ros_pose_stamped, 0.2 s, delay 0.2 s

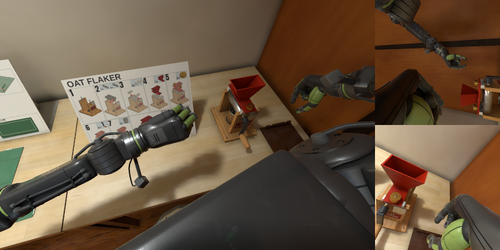R 211 -494 1034, 6 10 -99, 88 -47 0, 13, tips 15 27 124, 15 67 125, 6 44 75, -10 40 66, -22 39 60. L 313 -171 1064, 47 -83 -31, 62 56 -55, 0, tips 21 -44 80, 17 -48 125, 6 -44 74, -10 -40 66, -23 -39 60. Base. Head -29 56. Camera 84 -36 1420, 49 -27 -83, -49 -87 0
right_pose: {position: {x: 0.2115, y: -0.4936, z: 1.0340}, orientation: {x: -0.855, y: -0.515, z: -0.050, w: 0.030}}
right_gripper: {position: 0.0132}
right_thumb: {thumb_x: 0.0153, thumb_y: 0.0270, thumb_z: 0.1241}
right_index: {index_x: 0.0150, index_y: 0.0669, index_z: 0.1250}
right_middle: {middle_x: 0.0063, middle_y: 0.0436, middle_z: 0.0746}
right_ring: {ring_x: -0.0100, ring_y: 0.0401, ring_z: 0.0664}
right_little: {little_x: -0.0215, little_y: 0.0390, little_z: 0.0600}
left_pose: {position: {x: 0.3127, y: -0.1708, z: 1.0637}, orientation: {x: 0.178, y: 0.790, z: -0.435, w: 0.393}}
left_gripper: {position: 0.0000}
left_thumb: {thumb_x: 0.0208, thumb_y: -0.0439, thumb_z: 0.0803}
left_index: {index_x: 0.0171, index_y: -0.0483, index_z: 0.1247}
left_middle: {middle_x: 0.0057, middle_y: -0.0439, middle_z: 0.0739}
left_ring: {ring_x: -0.0097, ring_y: -0.0401, ring_z: 0.0662}
left_little: {little_x: -0.0227, little_y: -0.0387, little_z: 0.0601}
base: {forward: 0.0000, left: 0.0000, turn_left: 0.000}
head: {pan: -0.507, tilt: 0.979}

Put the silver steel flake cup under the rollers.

right_pose: {position: {x: 0.2157, y: -0.5084, z: 1.0818}, orientation: {x: -0.880, y: -0.474, z: -0.011, w: 0.009}}
right_gripper: {position: 0.0128}
right_thumb: {thumb_x: 0.0149, thumb_y: 0.0271, thumb_z: 0.1241}
right_index: {index_x: 0.0148, index_y: 0.0669, index_z: 0.1250}
right_middle: {middle_x: 0.0063, middle_y: 0.0437, middle_z: 0.0743}
right_ring: {ring_x: -0.0100, ring_y: 0.0401, ring_z: 0.0665}
right_little: {little_x: -0.0209, little_y: 0.0390, little_z: 0.0594}
left_pose: {position: {x: 0.3110, y: -0.1720, z: 1.0640}, orientation: {x: 0.179, y: 0.790, z: -0.434, w: 0.394}}
left_thumb: {thumb_x: 0.0207, thumb_y: -0.0439, thumb_z: 0.0802}
left_index: {index_x: 0.0165, index_y: -0.0489, index_z: 0.1252}
left_middle: {middle_x: 0.0057, middle_y: -0.0434, middle_z: 0.0746}
left_ring: {ring_x: -0.0098, ring_y: -0.0397, ring_z: 0.0665}
left_little: {little_x: -0.0226, little_y: -0.0382, little_z: 0.0608}
